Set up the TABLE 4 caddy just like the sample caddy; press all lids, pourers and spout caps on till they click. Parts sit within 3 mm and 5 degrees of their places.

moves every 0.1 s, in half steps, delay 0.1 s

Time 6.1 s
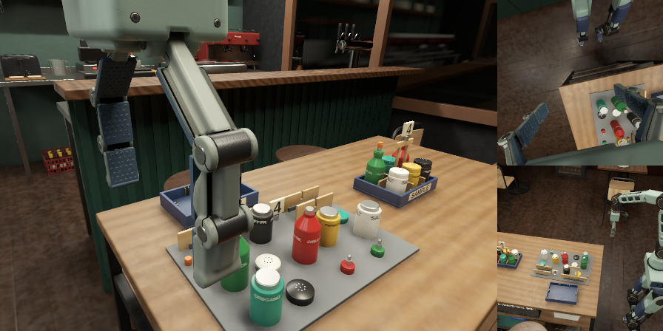C522 R483528300501600500436501577138e402424297

hold
B504502499
B515507497
B530513495
B542518493
B549521492
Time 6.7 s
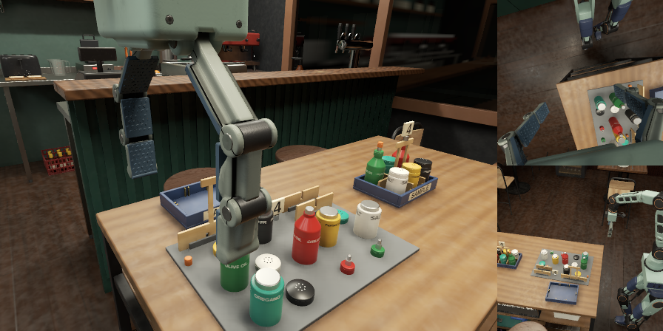C522 R487528306501600500437500577138e405424303

B549522492
B544520492
B533515494
B520508497
hold
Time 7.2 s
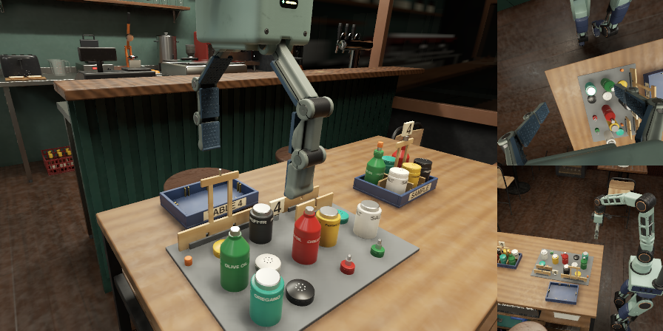C522 R500529327500600499439501579138e417424326

hold
hold
hold
hold
hold
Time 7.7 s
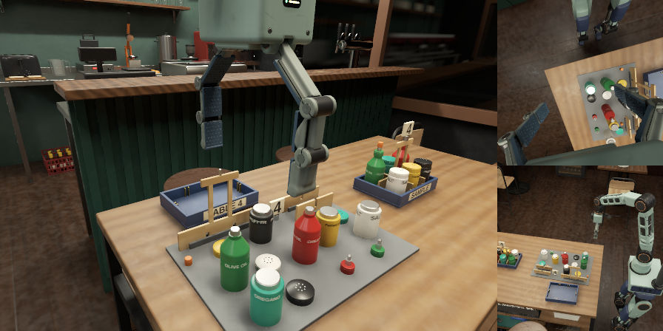C522 R500529326501600500439501579138e418424327

hold
R508502518501500497460
R518504542504500494460
R528518566506500492460
R538534582508502491460
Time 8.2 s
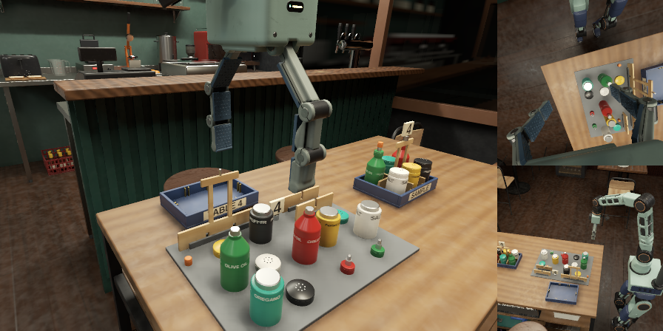C522 R502529332503600502439501579120e419425328

R540544590508502491460
R540546590509500489460
R540546590510500486460
R539546590510502486460
R541548592509502489468
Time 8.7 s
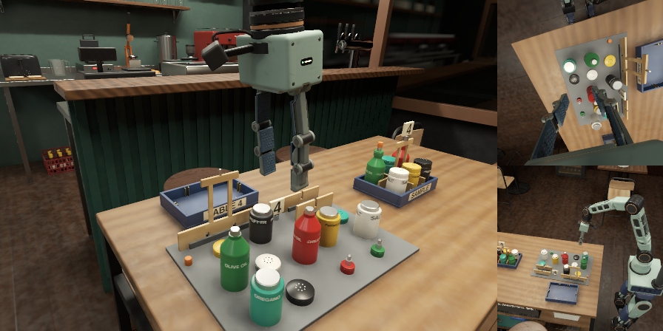C522 R513541357513599509440501580048e428428336

R541548592509500489500
R543548591510500486500
R540546590510502486500
R539546592509502489500
R540548590509500489500
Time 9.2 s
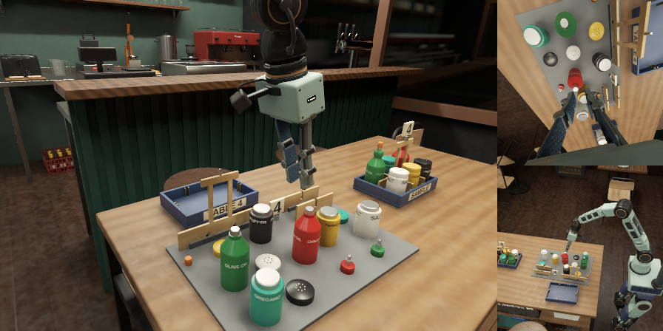C522 R524554382523596516441501581023e439436347

R541548592510500486500
R543548591510502486500
R540546590508502487500
R540550590508500487500
R539554586509500489500
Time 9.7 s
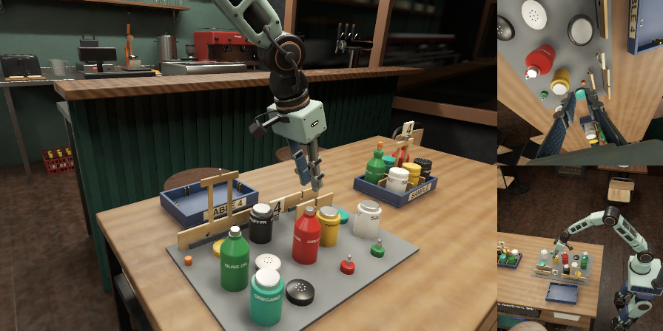C522 R535567407533592523441501581023e448448360

R536558577509502489500
R527554556508502491500
R516538535504500494500
R509520514
hold
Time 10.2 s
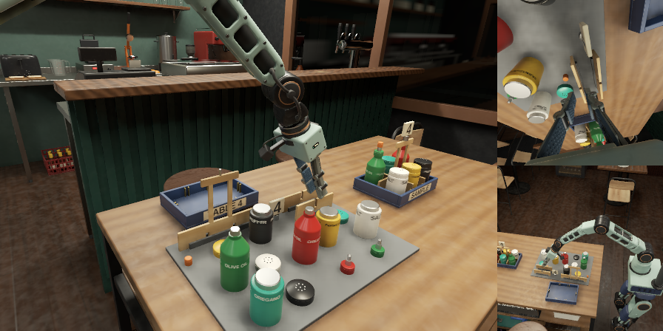C522 R542580422539588527442500582023e455463370

R500500500501500497500
R500498500
hold
hold
hold
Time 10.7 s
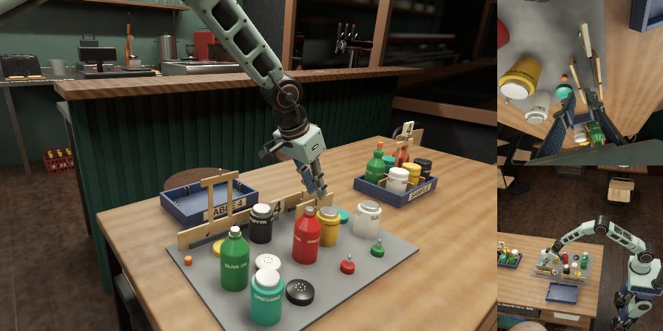C522 R542581422540587528442501581023e455463370

hold
hold
hold
R503516501
R504532505501500502500
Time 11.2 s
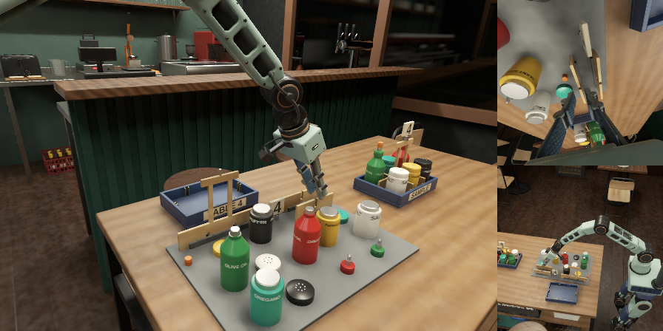C522 R543581422540587528442501581023e455463370

R503540503
R500536500
R498522501
hold
R500500500
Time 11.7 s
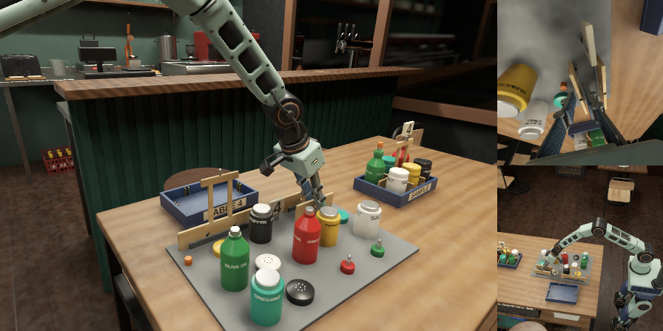C522 R543589423539588528442500581023e459469371

R500500500500500500476
R500500500
hold
hold
hold
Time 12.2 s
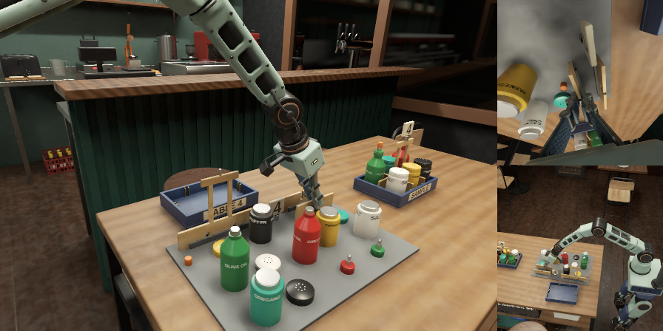C522 R543589423539588528442500581005e459469371

hold
hold
hold
R500482500
R498462501500502500500
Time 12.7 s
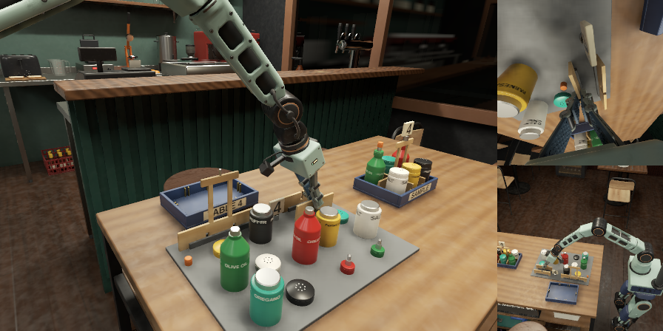C522 R543589423539588528442500581005e459469371

R485436501500508500500
R472422503500516500500
R457426504498524501500
R447442505498530501500
R441466505498536501500
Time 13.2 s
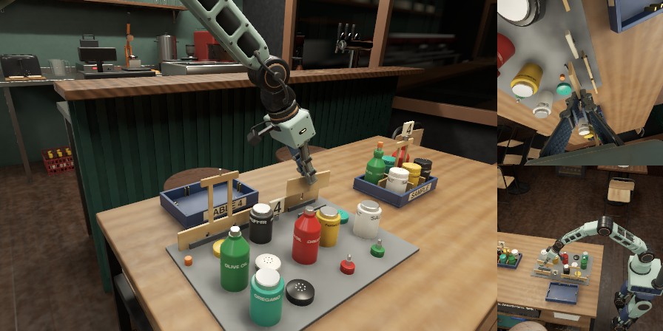C522 R536571424542588523454499589005e446458374

R439484506498538501500e399502565
R437496506497538499500
R435500507497538499500
R436502504497538499500
R436502504498538501500
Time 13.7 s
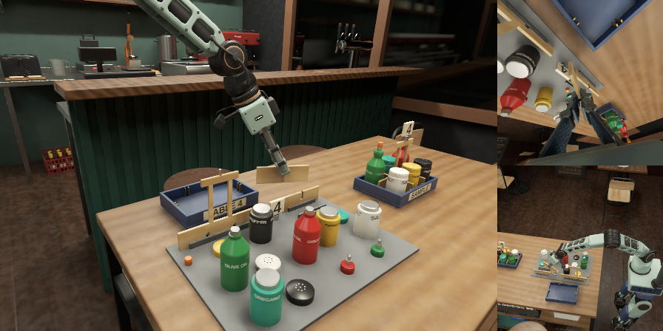C522 R521568425547588509483500598005e421457389

R435502507500538500500
R435502507500538500500
R436504504498538501500
R439506506498538501500
R437510506498538501500
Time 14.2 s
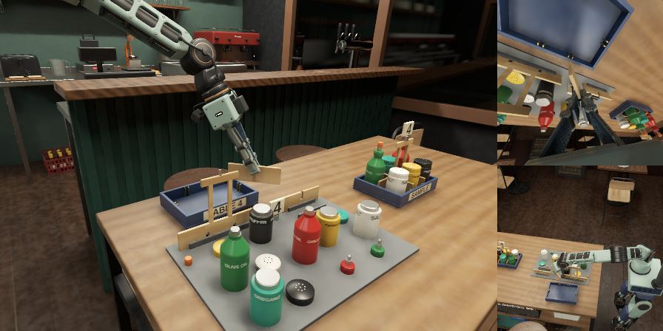C522 R501568427547588490522500598005e400466398

R436512504498536501500
R435512507500536500500
R435514507500538500500
R436514504498538501500
R437518506498536501500
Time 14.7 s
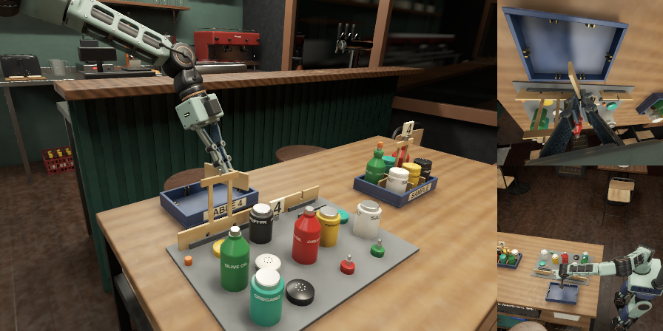C522 R484571428541588474554500584005e387476403

R437522506500536500500
R441528505500534500500e480538511
R453530503501528502500e489534510
R468528504501518502500
R484516501
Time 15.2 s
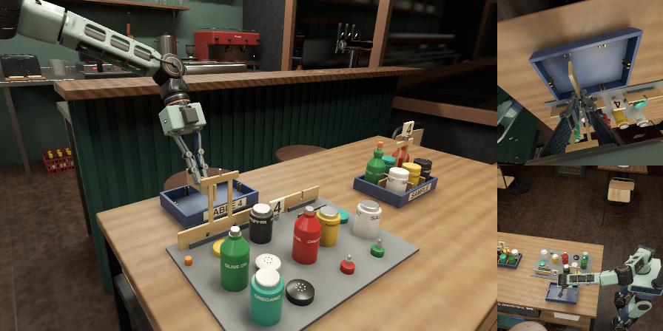C522 R468578430531588463576500565005e381485405

R496506499500502500500
hold
hold
R501506504
R500510506499502503500
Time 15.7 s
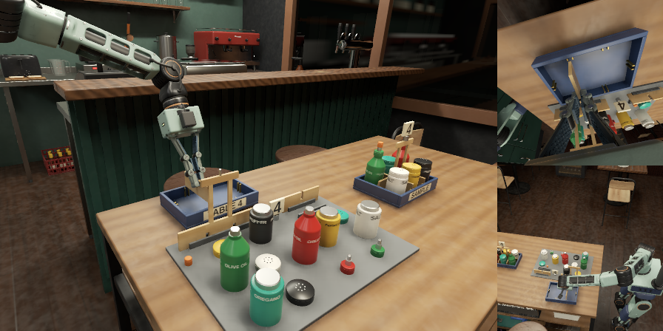C522 R467580430530588463578500563005e381487406

R501514504
R500514500500500500500
R500508500
hold
hold
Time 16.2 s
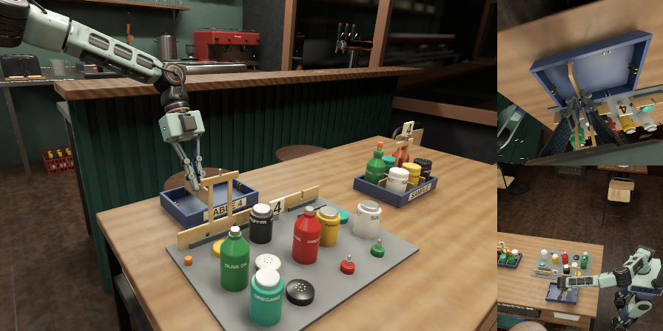C522 R467583431530588462578501563005e382489407

hold
R500514500
R500526500
R500530500
R500524500
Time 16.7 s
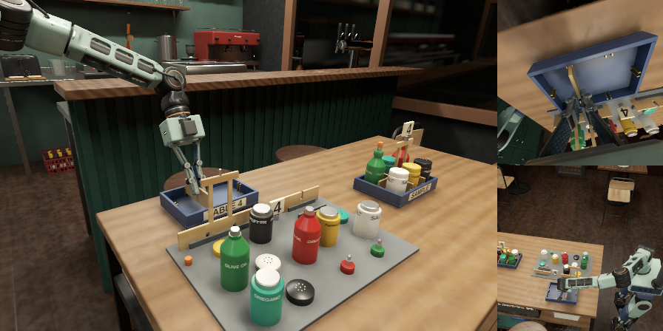C522 R467586431529588462578501562005e382491407

R500514500
R500506500500498500514
hold
hold
hold
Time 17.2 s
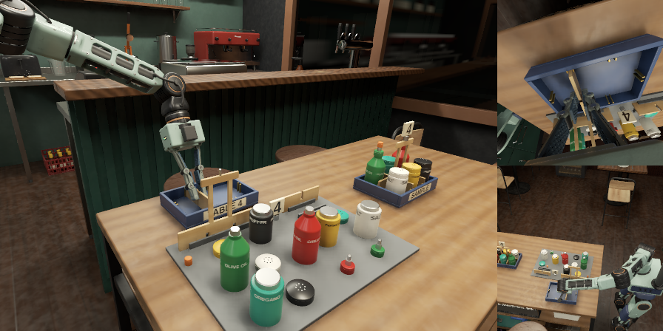C522 R467589431530588462578501563018e383492408

hold
hold
R500480500
R500456500
R506434500503498501500
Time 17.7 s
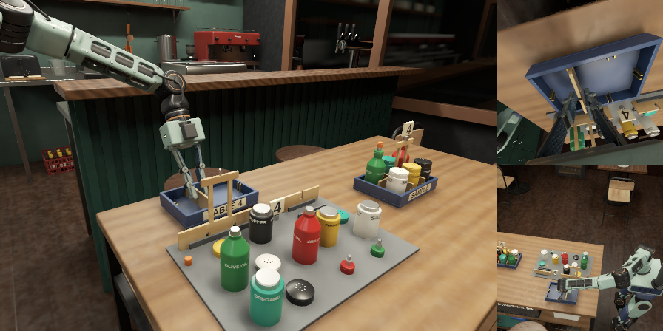C522 R467586431530588462578501563020e383491407

R515422501503492501504
R532428500503480503500
R545444502504472505500e514456485
R554466503504468505500
R556480504504464505500
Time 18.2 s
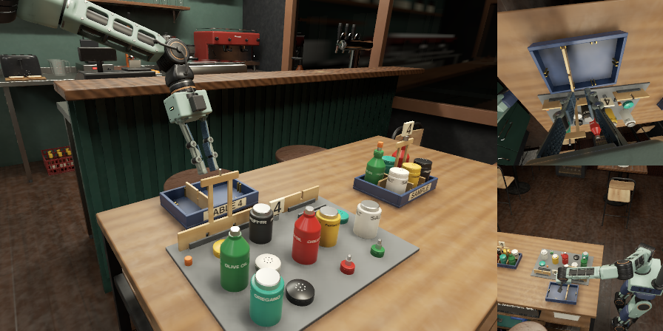C522 R475569431533590470566501575024e384478403

R556490503504464505500
R555496501504466505500
R556498503504466505500
R556498504504464505500
R556498503504464505500
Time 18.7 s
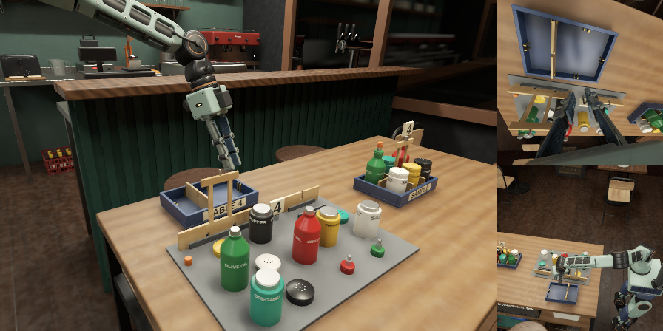C522 R491567432535592485538501593024e395470401

R556498503504464505500
R554498503503464508500
R556498503503464508500
R556498503502466506500
R556496504502466506500
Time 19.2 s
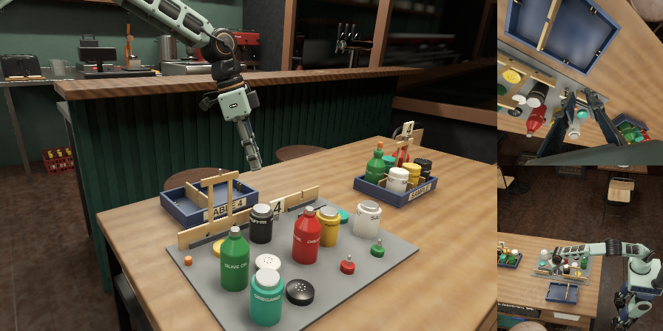C522 R506567432532595498505501600024e411464396

R552498504501466508500
R554500503501464508500
R556502503500464506500
R555504501500466506500
R556512503500464506500
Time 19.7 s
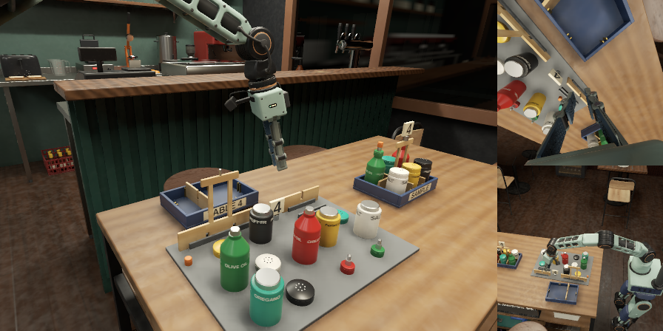C522 R521566433525597506472501596024e430464390

R554522503500466506500
R551542502499468504500
R547556501499470504500
R534556501499478503500
R517544501500488500500
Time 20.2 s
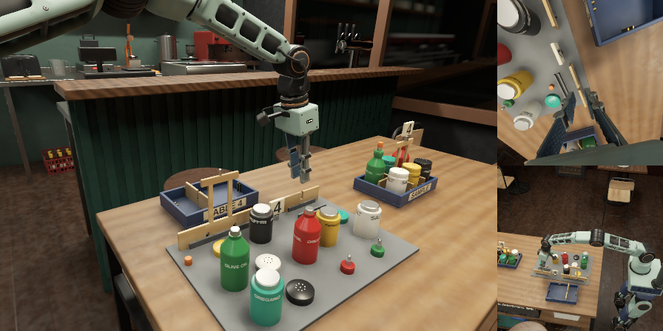C522 R535576433517598511445500583024e449476385

R504526501
R500508500502500499500
R500500500
hold
R501502502
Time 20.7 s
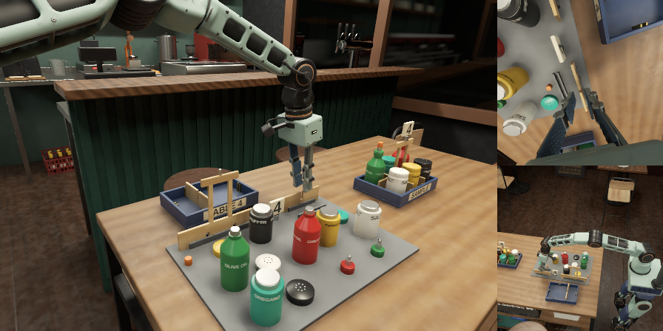C522 R536581433516598512442500581024e453481385

R501516502e498512507
R501530502e501520508
R501538502e504524507
R500536500
R500522500
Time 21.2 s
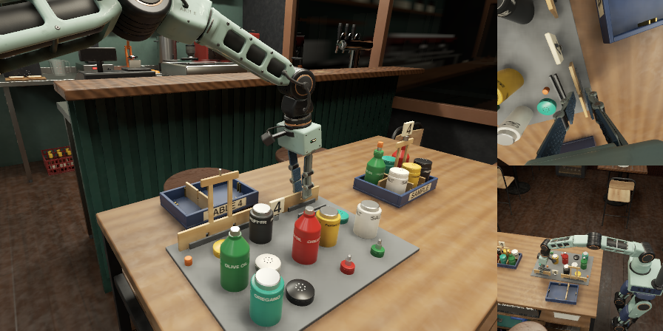C522 R536587434516598512442500581024e453485386

hold
hold
R500500500500500500476
R500500500
hold
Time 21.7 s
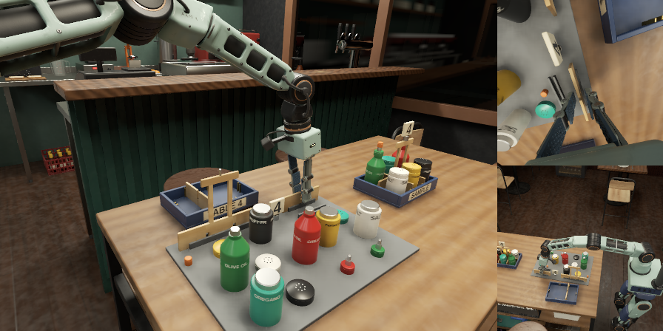C522 R536589434516598512442500581024e454486387

hold
hold
hold
hold
hold
